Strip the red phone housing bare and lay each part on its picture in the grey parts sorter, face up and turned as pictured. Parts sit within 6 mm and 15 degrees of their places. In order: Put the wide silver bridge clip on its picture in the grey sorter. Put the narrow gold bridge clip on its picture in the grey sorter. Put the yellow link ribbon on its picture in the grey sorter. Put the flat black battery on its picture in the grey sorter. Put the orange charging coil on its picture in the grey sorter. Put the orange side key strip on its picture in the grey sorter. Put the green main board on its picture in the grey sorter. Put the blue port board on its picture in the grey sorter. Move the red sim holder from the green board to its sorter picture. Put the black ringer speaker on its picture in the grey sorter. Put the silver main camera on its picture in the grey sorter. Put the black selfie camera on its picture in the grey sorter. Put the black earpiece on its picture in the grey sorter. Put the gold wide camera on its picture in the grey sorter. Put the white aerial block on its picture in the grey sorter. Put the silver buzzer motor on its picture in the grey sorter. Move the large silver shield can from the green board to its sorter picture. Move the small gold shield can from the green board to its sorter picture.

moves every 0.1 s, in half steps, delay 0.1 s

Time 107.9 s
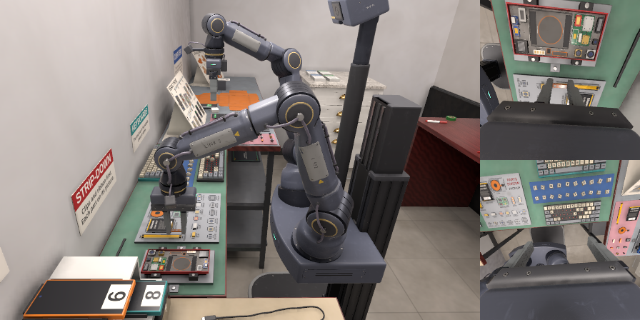C527 R477580523500600500496500600110e544553549 L459646419500600500400500497029e530555415

L488498623
L489498620
L492500614
L492502600
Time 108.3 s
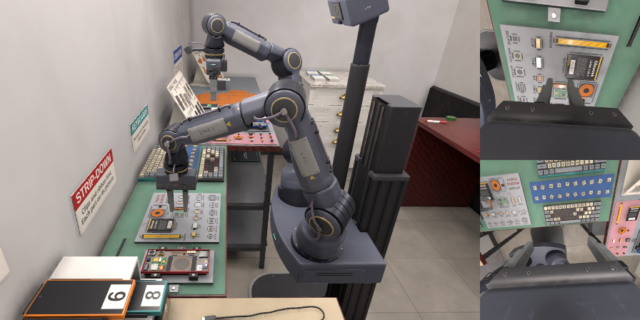C527 R477580523500600500496500600110e544553549 L456646447500600500400500497029e525557429

L494510579
L497520555
L499522534
L499520517
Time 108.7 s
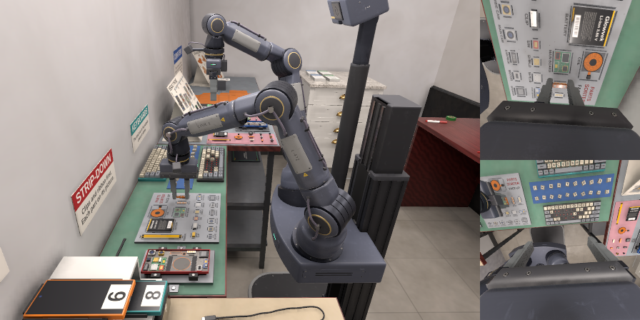C527 R477580523500600500496500600110e544553549 L454649462500600500400500497029e522560436

L500516506
L501512499
L502506496
hold
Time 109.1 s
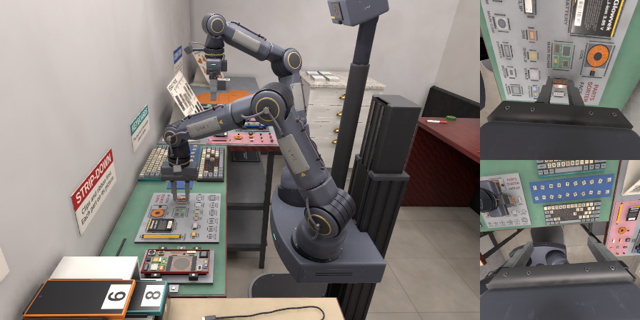C527 R477580523500600500496500600110e544553549 L454653464500600500400500497029e520561438

hold
hold
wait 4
L501504499
L501510499
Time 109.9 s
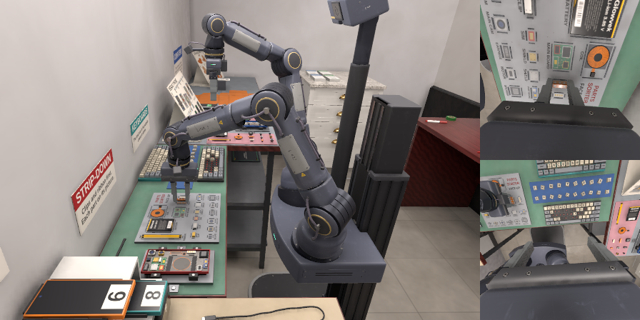C527 R477580523500600500496500600110e544553549 L454653464500600500400500497029e520561437

L501512499
L501506499500500500510
L501502499500500500505
hold
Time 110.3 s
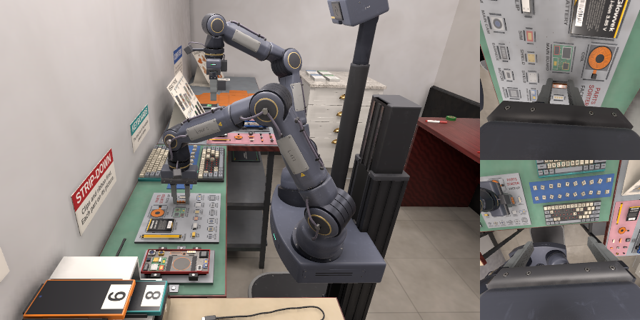C527 R477580523500600500496500600110e544553549 L454655464500600500400500497029e520561438

hold
hold
hold
hold
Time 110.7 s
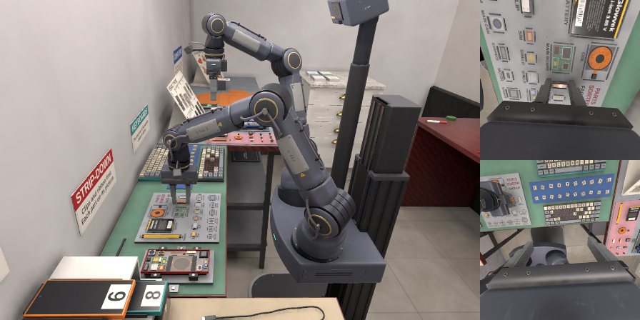C527 R477580523500600500496500600110e544553549 L454655464500600500400500497034e520562438

hold
L503492500
L503484497
L502476493
L501472483500500500478
L501472463
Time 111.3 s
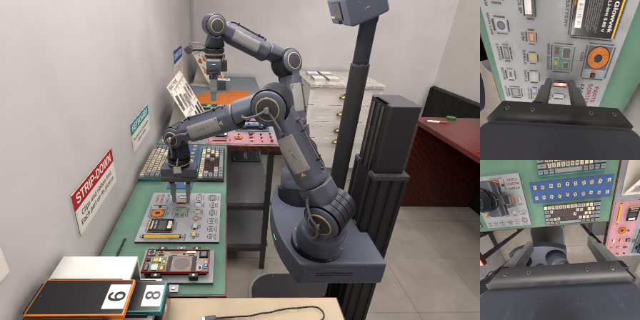C527 R477580523500600500496500600110e544553549 L454652463500600500400500497034e521561437

L501474442
L501480422
L499486408
L498492395
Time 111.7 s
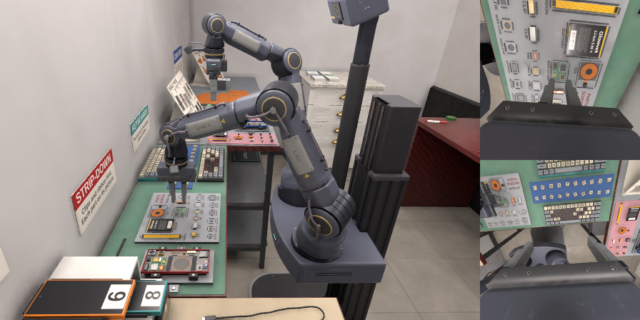C527 R477580523500600500496500600110e544553549 L454647452500600500400500497014e523558431

L500496388
L499498387
L498500390
L498500390
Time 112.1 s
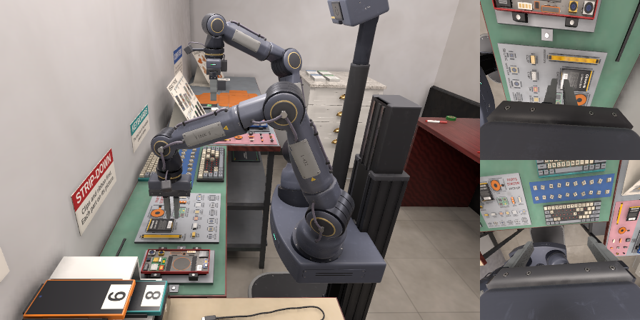C527 R477580523500600500496500600110e544553549 L453646427500600500400500497012e525557418

L500498388
L501498398
L501498409
L500498429
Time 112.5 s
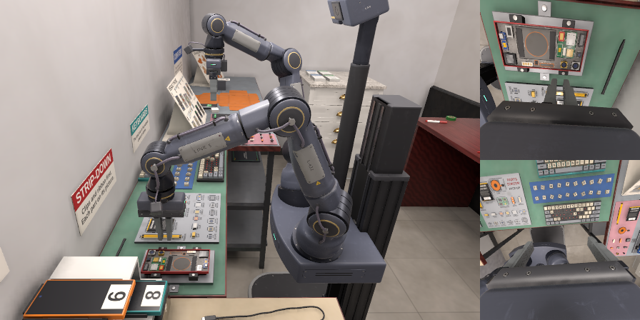C527 R477580523500600500496500600110e544553549 L453646406500600500400500497012e525558412

L499500446
L501504469
L502508485
L502510496
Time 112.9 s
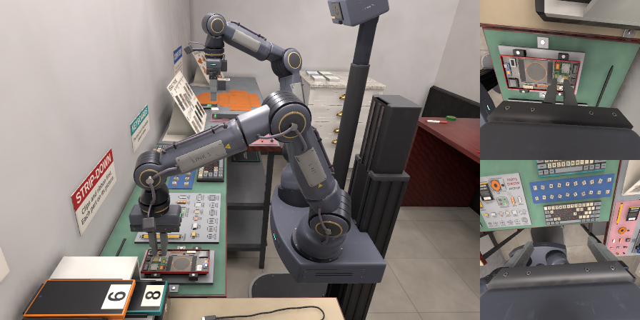C527 R477580523500600500496500600110e544553549 L452647394500600500400500497012e524559408

L501510499
L501506501
hold
hold
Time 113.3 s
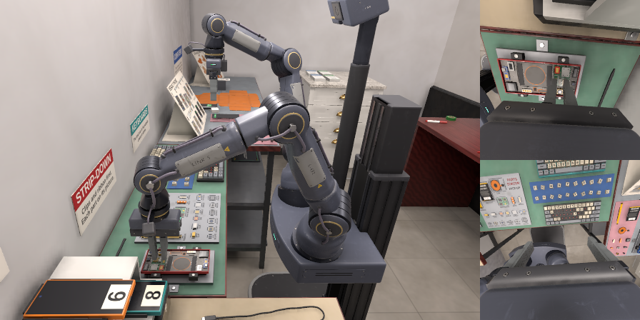C527 R477580523500600500496500600110e544553549 L452649394500600500400500497012e523560408

hold
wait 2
L503504500
L503510500
L501512499
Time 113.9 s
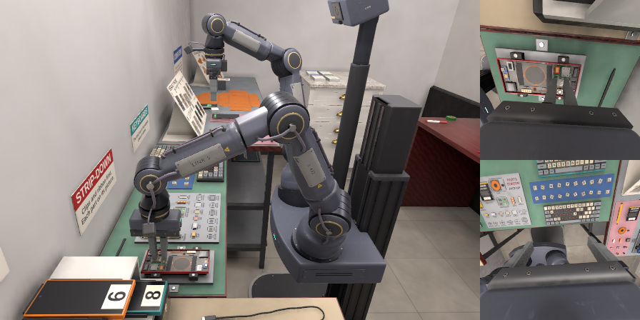C527 R477580523500600500496500600110e544553549 L453650394500600500400500497012e523560408

L500508500
hold
hold
L501500501500500500488
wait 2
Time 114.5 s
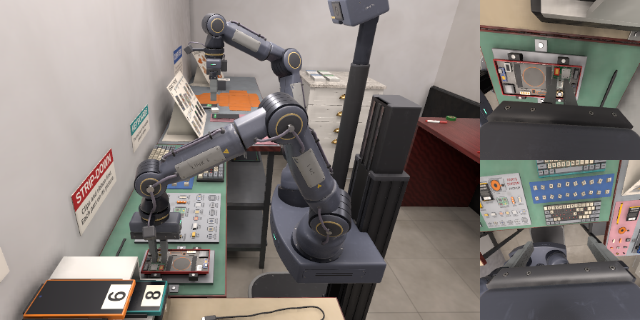C527 R477580523500600500496500600110e544553549 L452651394500600500400500497012e522560408

hold
hold
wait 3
L503492500
L501484501
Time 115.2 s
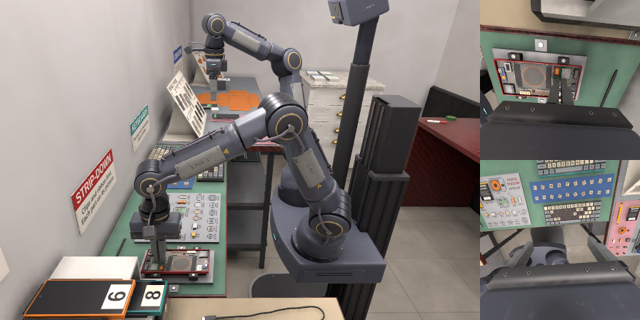C527 R477580523500600500496500600110e544553549 L452651394500600500400500497003e522560408

L501474507
L504472516
L504482537
L505492558
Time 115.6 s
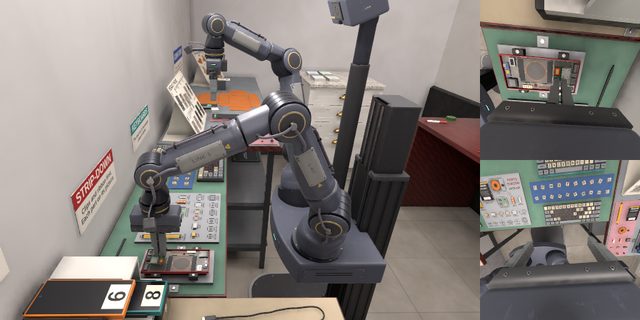C527 R477580523500600500496500600110e544553549 L452647396500600500400500497003e524559408

L505498582
L506498595
L506500606
L507498616
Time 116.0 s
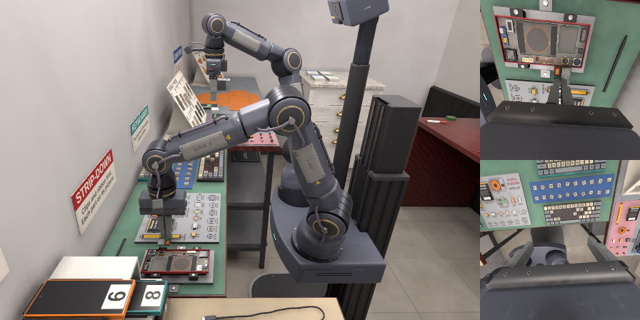C527 R477580523500600500496500600110e544553549 L453646417500600500400500497003e526557416

L507498613
L507498616
L506500606
L505500594
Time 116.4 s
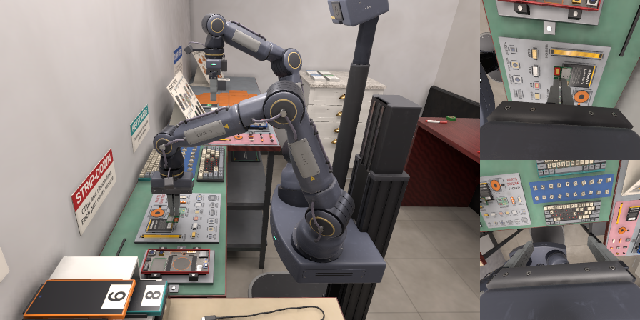C527 R477580523500600500496500600110e544553549 L454646438500600500400500497003e525557423

L506508574
L505516555
L503522533
L502520517501500501500
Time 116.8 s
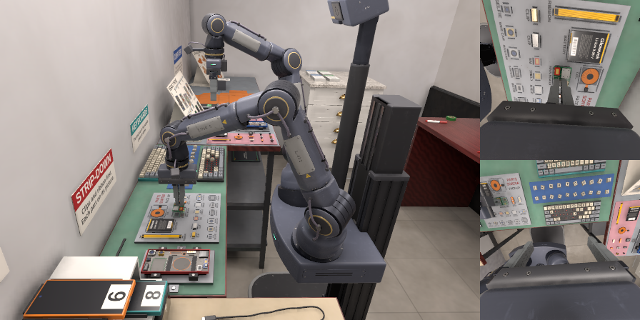C527 R477580523500600500496500600110e544553549 L455649453500600500400500497003e524558431

L503516506
L503512500
hold
hold
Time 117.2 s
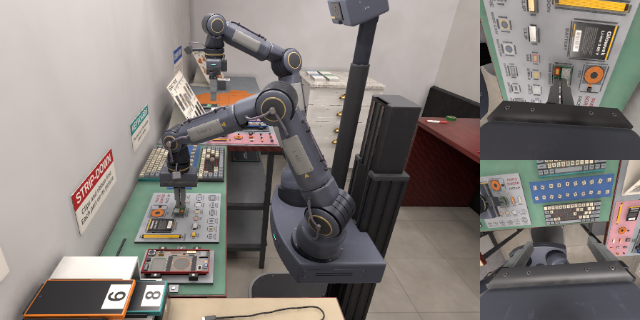C527 R477580523500600500496500600110e544553549 L455652454500600500400500497003e522559432

hold
L501504499
L501510499
L501510499
L501506499500500500510
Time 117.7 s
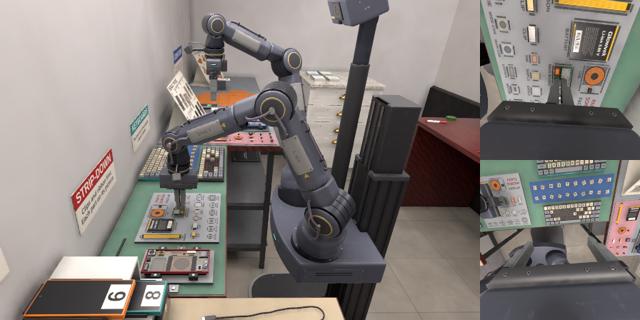C527 R477580523500600500496500600110e544553549 L455653454500600500400500497003e522559432

L501502499500500500509
hold
hold
hold
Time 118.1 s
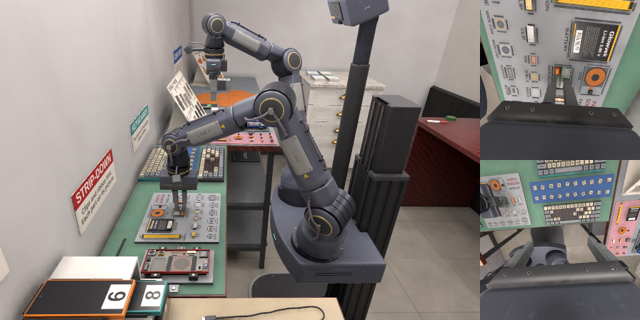C527 R477580523500600500496500600110e544553549 L455654454500600500400500497013e522559432

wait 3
L503492500
L501486499
L505476493499504501500
L506472483499510501500
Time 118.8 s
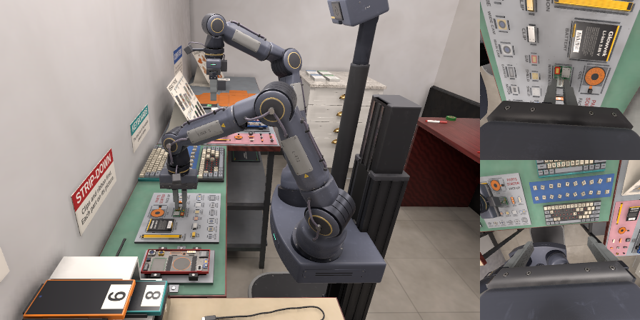C527 R477580523500600500496500600110e544553549 L455653454500600500400500497012e522559432

L513472466497522503500
L520476448497536503500
L528480427496550504500
L533488412494560505500
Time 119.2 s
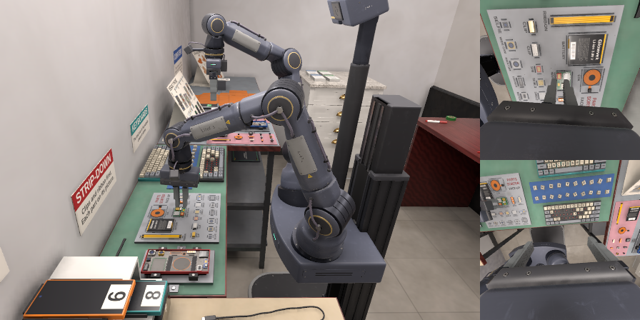C527 R477580523500600500496500600110e544553549 L457648448498600499401498513012e527556427

L538494402493566507500
L539496398493570507500
L539498398491572505500
L540498400491572505500
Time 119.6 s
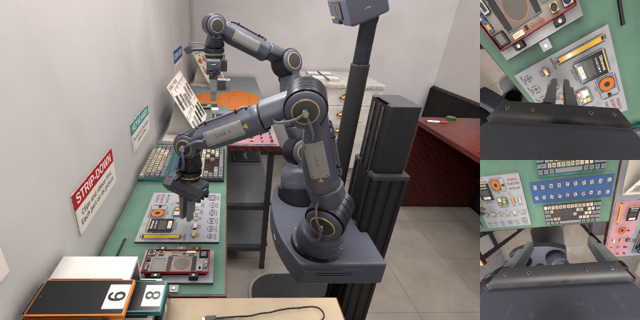C527 R477580523501600500496500600110e544553549 L465646428492600496418495557012e537553412

L540498400493572507500
L542498398493572507500
L540498408491568505500
L537498419493560504500
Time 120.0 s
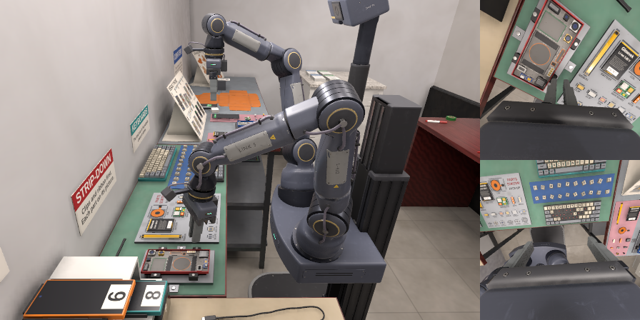C527 R477580523500600500496500600110e543553549 L473646406485599497457496590012e551552400

L529498435494548505500
L522500453496536504500
L514504471496522501500
L506508486497510500500
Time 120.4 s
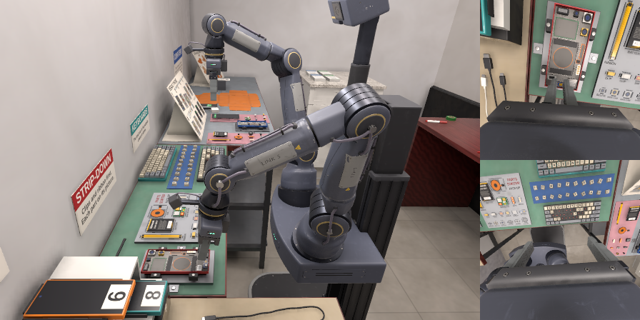C527 R477580523500600500496500600110e543553549 L479646391481598499494499600012e560552396

L502510496500504500500
L503510500
L503506500
hold
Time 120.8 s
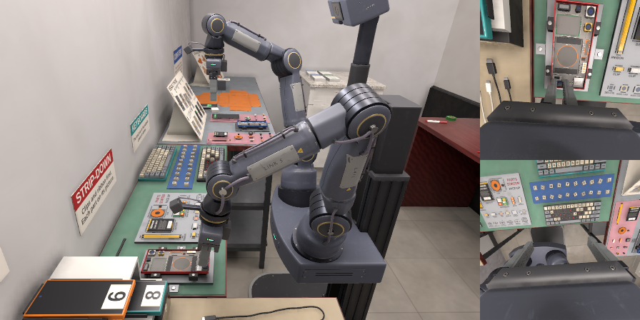C527 R477580523500600500496500600110e543553549 L480648390481598500497500600012e559552396

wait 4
L501500501
hold
hold
L501498501
hold
hold
L503506500
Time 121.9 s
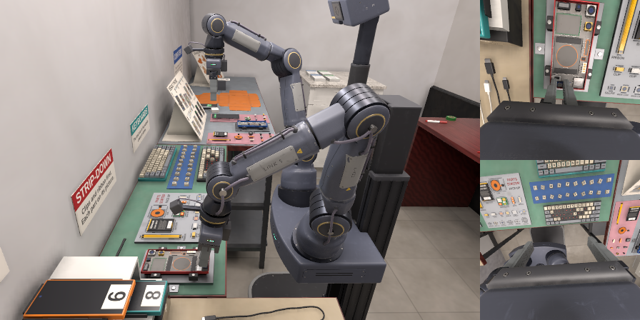C527 R477580523500600500496500600110e543553549 L480649391481598500497500600012e559552396

L503512500
L503512500
L501508501
hold
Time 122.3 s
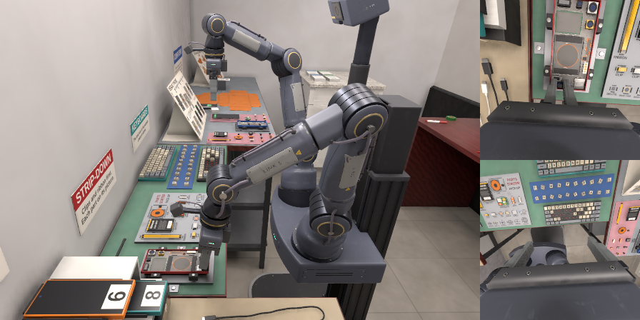C527 R477580523500600500496500600110e543553549 L480651391481598500497500600012e558552396

hold
hold
L503498500500500500495
hold
hold
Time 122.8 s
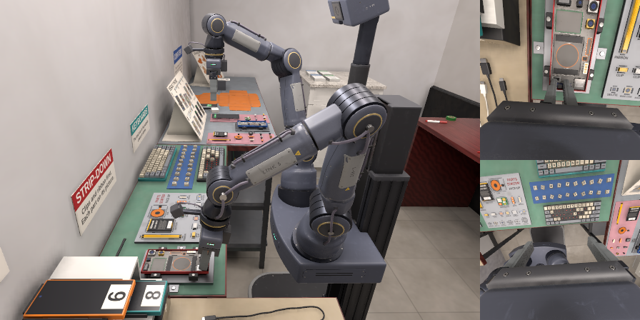C527 R477580523500600500496500600110e543553549 L480651391481598500497500600010e557552396

hold
hold
L501500501500500500497
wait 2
L501492501
L501484501
L500476508
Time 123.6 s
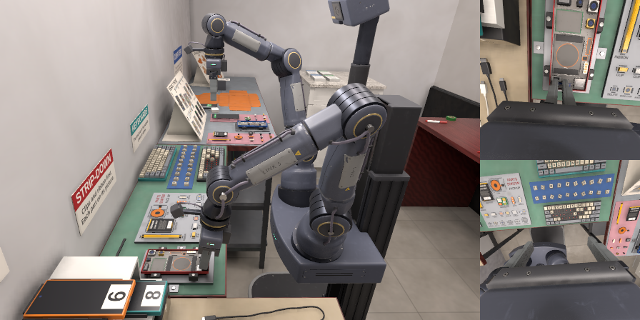C527 R477580523500600500496500600110e543553549 L480650391481598500497500600008e558552396

L498474518
L494480541
L491490563
L488496590
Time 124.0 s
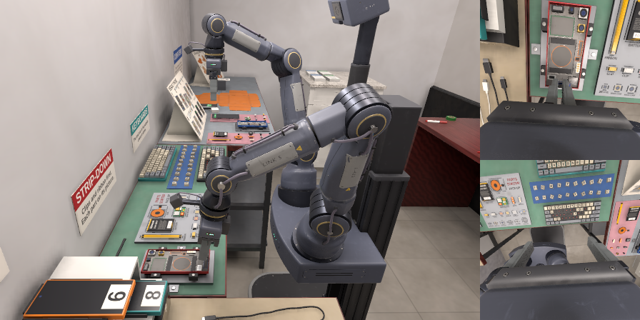C527 R477580523500600500496500600110e543553549 L479646397481598500497500600008e559552397

L485498610
L481498624
L481500627
L481498632
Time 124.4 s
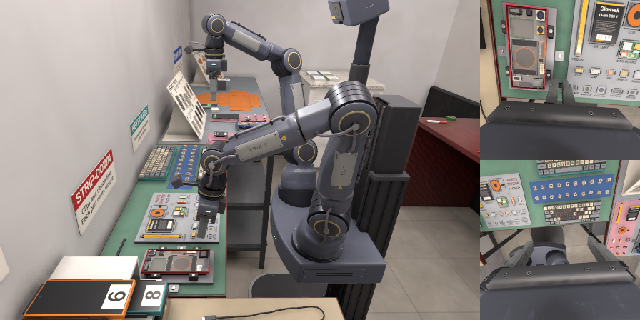C527 R477580523500600500496500600110e543553549 L475646420481598499497500600008e551551401

L481498629
L481498629e447500563
L481500629
L481500621
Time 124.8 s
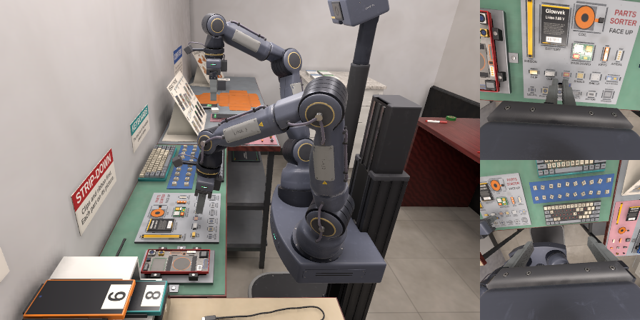C527 R477580523500600500496500600110e543553549 L471646444481598499497500600008e542551410

L485502604
L489510582
L492518559
L494522535
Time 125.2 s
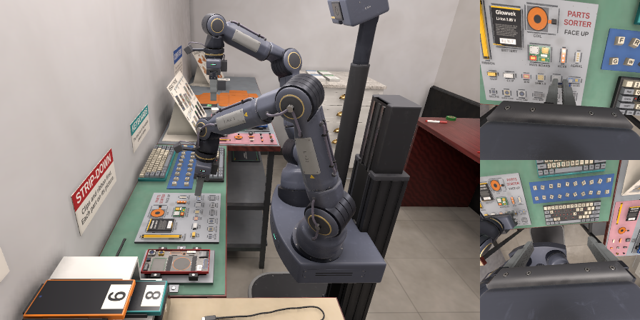C527 R477580523500600500496500600110e544553549 L468647466481598499497500600008e533553424

L498520515
L500516506
L501512501
hold
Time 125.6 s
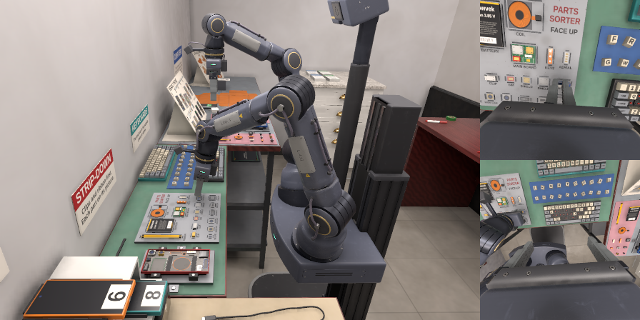C527 R477580523500600500496500600110e544553549 L467651472481598500497500600008e530555428

hold
hold
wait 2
L503498497
hold
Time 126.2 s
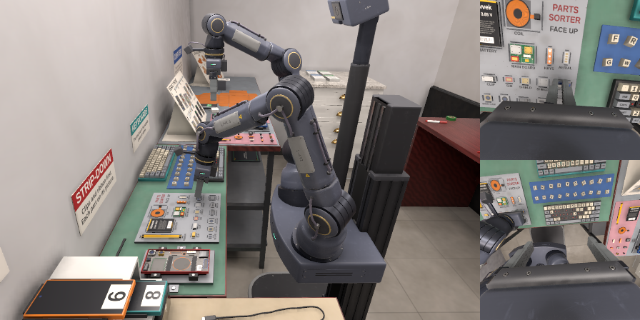C527 R477580523500600500496500600110e544553549 L467652472481598500497500600008e529555428

hold
L501500499
hold
L501500499
L501506499
L501510499
L501510499
